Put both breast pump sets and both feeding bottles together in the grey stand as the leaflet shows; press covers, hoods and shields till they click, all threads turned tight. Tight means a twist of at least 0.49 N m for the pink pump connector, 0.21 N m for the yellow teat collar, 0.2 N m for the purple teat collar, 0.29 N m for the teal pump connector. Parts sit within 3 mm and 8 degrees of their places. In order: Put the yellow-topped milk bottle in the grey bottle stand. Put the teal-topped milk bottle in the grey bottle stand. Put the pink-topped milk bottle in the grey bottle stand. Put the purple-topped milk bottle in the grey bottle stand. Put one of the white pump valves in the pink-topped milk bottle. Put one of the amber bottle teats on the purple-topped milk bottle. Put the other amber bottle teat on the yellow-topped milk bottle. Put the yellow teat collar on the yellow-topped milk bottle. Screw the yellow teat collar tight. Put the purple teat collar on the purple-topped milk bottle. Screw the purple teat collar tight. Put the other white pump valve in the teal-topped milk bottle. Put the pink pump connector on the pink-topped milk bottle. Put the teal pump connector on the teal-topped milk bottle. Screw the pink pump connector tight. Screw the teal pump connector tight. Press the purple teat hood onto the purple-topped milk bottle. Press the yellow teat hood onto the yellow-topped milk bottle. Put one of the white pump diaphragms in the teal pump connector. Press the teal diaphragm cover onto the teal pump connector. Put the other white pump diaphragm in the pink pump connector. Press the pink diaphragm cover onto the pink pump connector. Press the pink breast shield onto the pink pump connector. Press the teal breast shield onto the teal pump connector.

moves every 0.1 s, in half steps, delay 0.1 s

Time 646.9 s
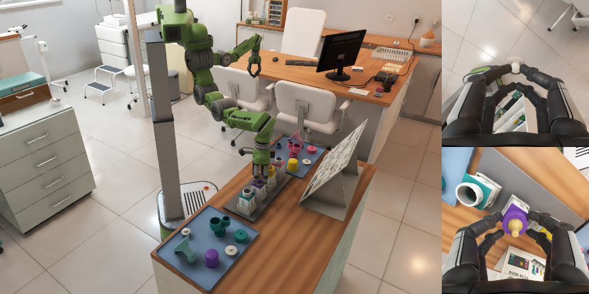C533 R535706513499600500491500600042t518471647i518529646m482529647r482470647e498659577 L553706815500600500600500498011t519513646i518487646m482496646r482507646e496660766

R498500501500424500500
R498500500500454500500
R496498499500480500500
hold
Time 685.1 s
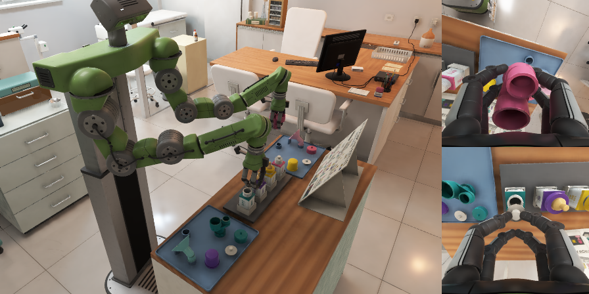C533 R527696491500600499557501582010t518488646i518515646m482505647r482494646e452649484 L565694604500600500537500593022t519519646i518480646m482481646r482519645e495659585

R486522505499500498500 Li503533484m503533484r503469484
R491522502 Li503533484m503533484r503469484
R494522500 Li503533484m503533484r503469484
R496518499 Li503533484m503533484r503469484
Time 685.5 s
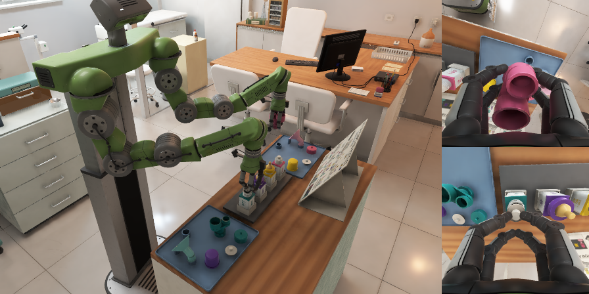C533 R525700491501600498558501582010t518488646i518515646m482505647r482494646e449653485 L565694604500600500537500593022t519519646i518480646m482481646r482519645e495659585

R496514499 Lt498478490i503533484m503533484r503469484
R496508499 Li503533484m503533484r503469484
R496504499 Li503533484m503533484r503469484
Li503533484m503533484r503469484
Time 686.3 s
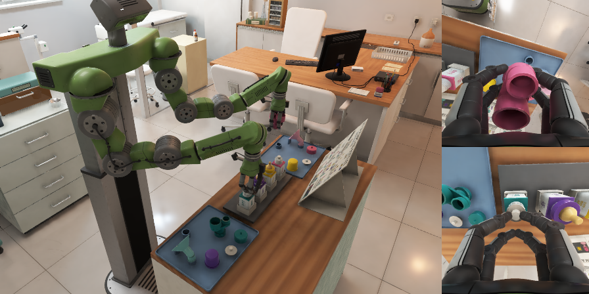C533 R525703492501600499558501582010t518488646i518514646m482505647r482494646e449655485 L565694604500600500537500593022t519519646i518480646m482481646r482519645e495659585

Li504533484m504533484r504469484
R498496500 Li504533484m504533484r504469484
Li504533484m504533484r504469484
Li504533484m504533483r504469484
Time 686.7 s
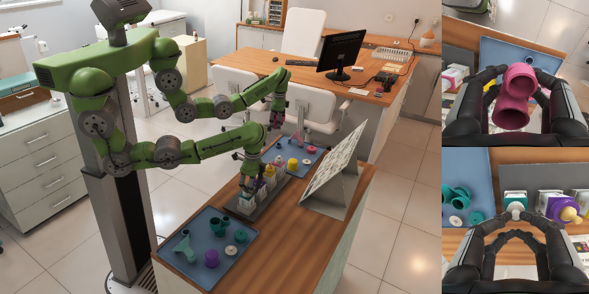C533 R525703492501600499558501582010t518488646i518514646m482505647r482494646e449655485 L565694604500600500537500593023t519519646i518480646m482480646r482519645e495659585

Li504533484m504533483r504469484
Li504533483m504533483r504469483
Rt500507497i500491496m500489495r500510495 Li504533483m504533483r504469483
Rt500502499i500498499m500497499r500503499 Li504533484m504533484r504469484
Rt500499500i500501500m500501500r500499500 Li504533484m504533484r504469484
Rt500498500i500501500m500502500r500499500 Li504533483m504533483r504469484
Rt500498500i500501500r500498500 Li504533483m504533483r504469484
R496498499t500497500i500502500m500502500r500498500 Li504533483m504533483r504469484
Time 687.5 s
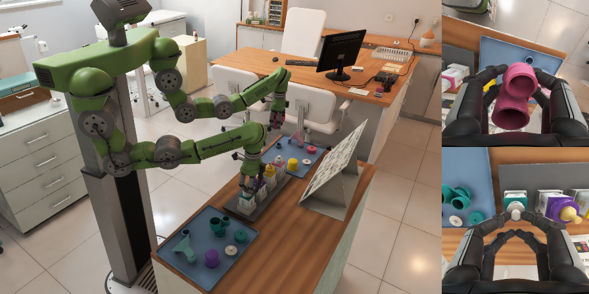C533 R525703492501600499558501582014t518486647i518517646m482507647r482492647e449655485 L565694604500600500537500593023t519519646i518480646m482480646r482519645e495659585

Rt500494500i500507500m500509500r500491500 Li504533483m504533483r504469484
Rt500489500i500513501m500517500r500484500 Li504533483m504533483r504469484
Rt500485500i500517501m500521500r500480500 Li504533484m504533483r504469484
Rt500482500i500519501m500522500r500479500 Li504533484m504533483r504469484
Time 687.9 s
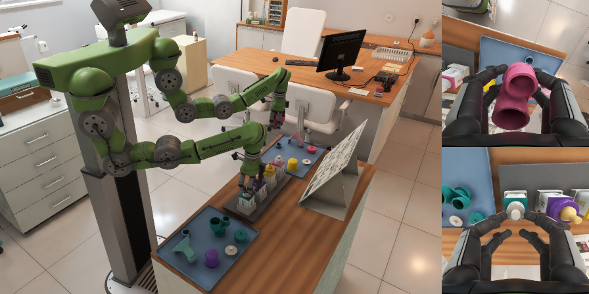C533 R525703492501600499558501582031t518478647i518525646m482517647r482482647e449655485 L565694604500600500537500593023t519519646i518480646m482480646r482519645e495659585

Rt500486500i500515500m500517500r500483500 Li504533483m504533483r504469484
Rt500492500i500508500 Li504533483m504533483r504469484
Ri500502500 Li504533483m504533483r504469484
Ri500498500 Li504533483m504533483r504469484
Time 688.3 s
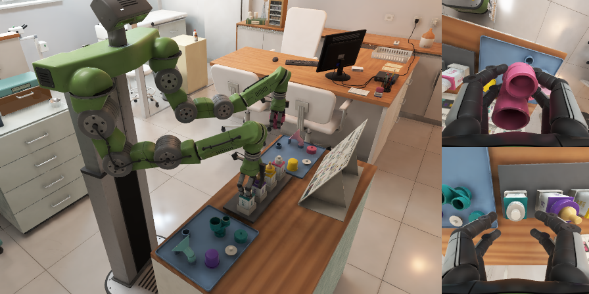C533 R525703492501600499558501582063t518462647i518541647m482536647r482463647e449655485 L565694604500600500537500593023t519519646i518480646m482480646r482519645e495659585

R496494499 Li504533483m504533483r504469484
R496478499 Li504533483m504533483r504469484
R493460496 Li504533483m504533483r504469484
R483450487500492500500 Li504533483m504533483r504469484
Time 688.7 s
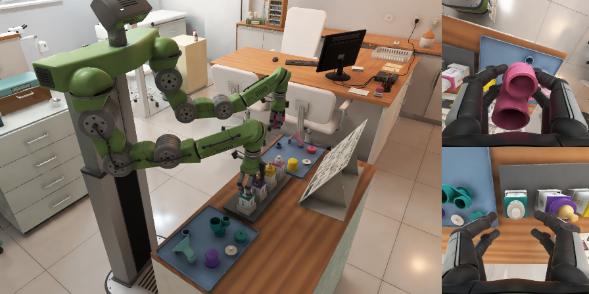C533 R525700492501600499558501582061t518462647i518539647m482537647r482462647e449654485 L565694604500600500537500593023t519519646i518480646m482480646r482519645e495659585

R468460473500478500500 Li504533483m504533483r504469484
R442494452500452502500 Li504533483m504533483r504469484
R420528433500428502500e431526472 Li504533483m504533483r504469484
R408546421501408502500 Li504533483m504533483r504469484
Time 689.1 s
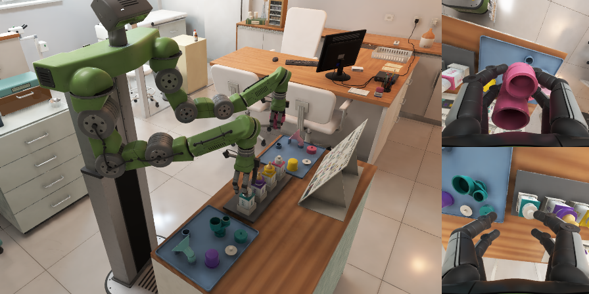C533 R517696484501600499535501594061t518462647i518539647m482537647r482462647e443651482 L565694604500600500537500593023t519519646i518480646m482480646r482519645e495659585

R408552421501402504500 Li504533483m504533483r504469484
R417552430499412504500 Li504533483m504533483r504469484
R432552442499432504500 Li504533483m504533483r504469484
R455544464500458502500 Li504533483m504533483r504469484
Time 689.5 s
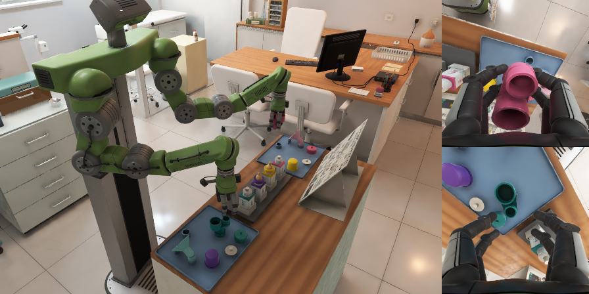C533 R499706469501600500472500596061t518462647i518539647m482537647r482462647e425659477 L565694604500600500537500593023t519519646i518480646m482480646r482519645e495659585

R476532482500480502500 Lt498478490i504533483m504533483r504469484
R488516491 Li504533483m504533483r504469484
Li505533483m504533483r504469484
Li505533483m504533483r504469484
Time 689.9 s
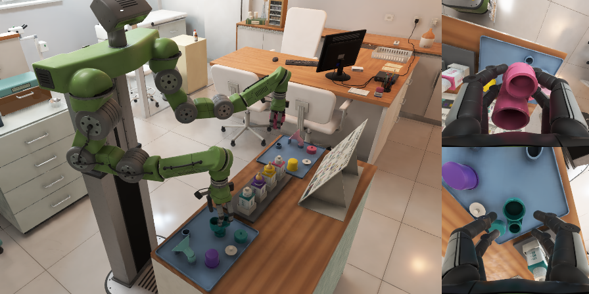C533 R495712465500600501459500591061t518462647i518539647m482537647r482462647e419663476 L565694604500600500537500593023t519519646i518480646m482480646r482519645e495659585

Li505533483m504533483r504469484
Li505533483m505533483r504469484
R496504499 Li505533483m505533483r504469484
R497512497e504518499 Li505533483m505533483r505469484e502498500
R497522495500498500500 Li505533483m505533483r505469484
R499532498 Li505533483m505533483r505469484
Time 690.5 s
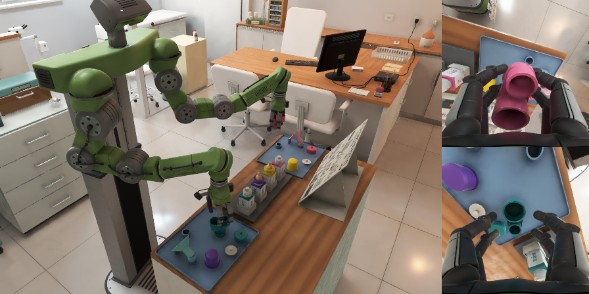C533 R495713465500600500459500591061t518462647i518539647m482537647r482462647e419664476 L565694604500600500537500593023t519519646i518480646m482480646r482519645e495659585

R498542500498500500500 Li505533483m505533483r505469484
R496548499 Li505533483m505533483r505469484
R496550499 Li505533483m505533483r505469484
R498548500 Li505533483m505533483r505469484
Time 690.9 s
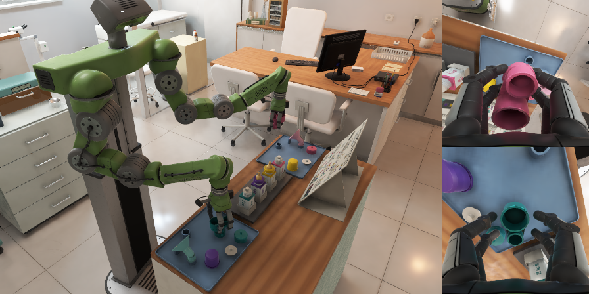C533 R495722465500600499458500591061t518462647i518539647m482537647r482462647e419669476 L565694604500600500537500593023t519519646i518480646m482480646r482519645e495659585

R498540500 Li505533483m505533483r505469484
R496530499 Li505533483m505533483r505469484
R497518497 Li505533483m505533483r505469484
R498510500 Li505533483m505533483r505469484
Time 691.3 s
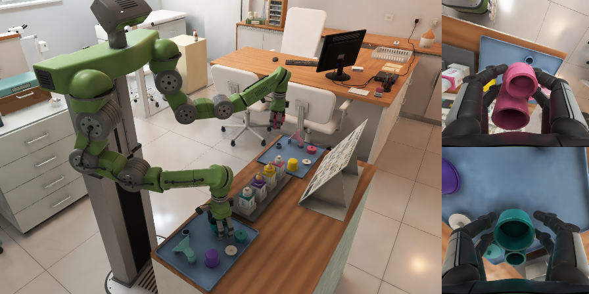C533 R495730465500600500458500591061t518462647i518539647m482537647r482462647e418673476 L565694604500600500537500593023t519519646i518480646m482480646r482519645e495659585

Li505533483m505533483r505469484
R498500500 Li505533483m505533483r505469484
Li505533483m505533483r505469484
Li505533483m505533483r505469484
Rt500504500i500496500m500496500r500504500 L497498495i505533483m505533483r505469484
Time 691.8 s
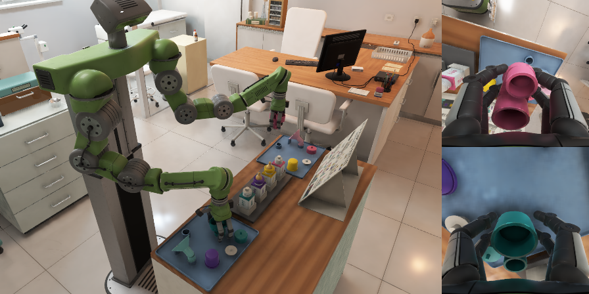C533 R495732465500600500458500591061t518462647i518539647m482537647r482462647e418674476 L565694604500600500537500593023t519519646i518480646m482480646r482519645e495659585

Rt500505500i500495500m500495500r500505500 L497498487500498500500i505533483m505533483r505469484
Rt500505500i500495500m500495500r500505500 L497498470500494500500i505533483m505533483r505469484
Rt500505500i500495500m500495500r500505500 L497498446500486500500i505533483m505533483r505469484
Rt500505500i500495500m500494500r500506500 L496500425500480500500i505533483m505533483r505469484
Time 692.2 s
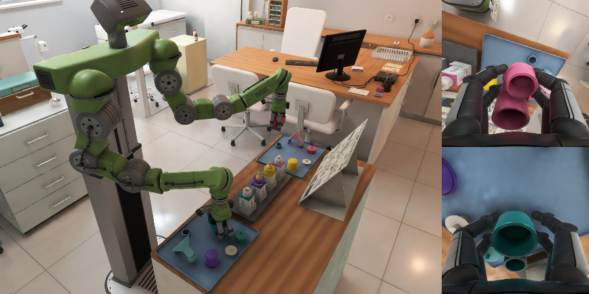C533 R495732465500600499458501591052t518466647i518534647m482533647r482467647e418674476 L565694600500600500533500594023t519519646i518480646m482480646r482519645e495659583

Rt500505500i500495500m500494500 L497500406500472500500t498477490i505535482m505534482r505468483
Rt500506500i500494500m500494500r500506500 L498500394500466500500t498474487i505539478m505538478r505464479
Rt500506500i500494500m500494500r500506500 L499500390500464500500t498471485i504543474m504542474r504460475
Rt500506500i500494500m500494500r500506500 L498502394498464500500t498469483i504545472m504544472r504458473
